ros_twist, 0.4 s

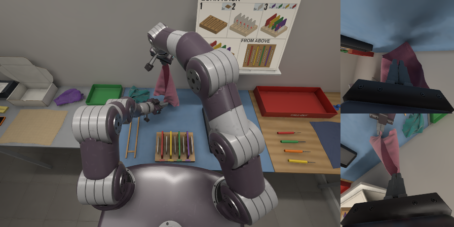R 608 81 1203, 52 1 -86, 32 93 20, 1. L 583 84 896, 61 -63 -48, 72 69 1, 6. Base. Head 5 57. Camera 13 7 1676, 54 4 -84, 8 -100 0

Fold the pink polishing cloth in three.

right_twist: {linear: {x: -0.023, y: -0.035, z: -0.011}, angular: {x: -0.13, y: -0.02, z: 0.33}}
right_gripper: {position: 0.000}
left_twist: {linear: {x: -0.020, y: 0.017, z: 0.022}, angular: {x: 0.18, y: 0.02, z: -0.10}}
left_gripper: {position: 0.002}
cmd_vel: {linear: {x: 0.000, y: 0.000}, angular: {z: 0.000}}
head: {pan: 0.00, tilt: 0.00}
